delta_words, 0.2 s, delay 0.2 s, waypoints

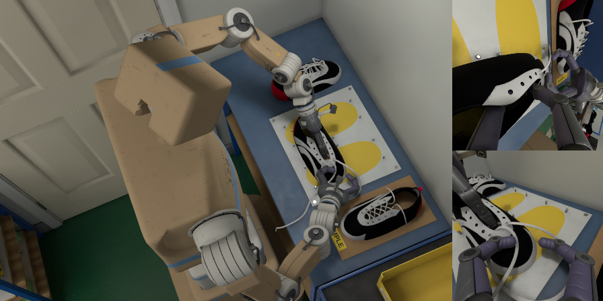R 160 1620 649, 31 46 83, 90 12 -41, 34, tips 0 -26 130, 0 25 131. L 108 1610 712, 30 72 -62, 19 -69 -70, 0, tips 0 6 147, 0 -8 148. Base. Camera 1660, -11 90 41, 99 12 0

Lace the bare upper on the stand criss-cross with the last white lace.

R down 1 tipaway 0 close 1i500500500 L up 26 near 2 tipnear 5 ccw 2 tipleft 2 open 1t500486494i500520490 B501500500
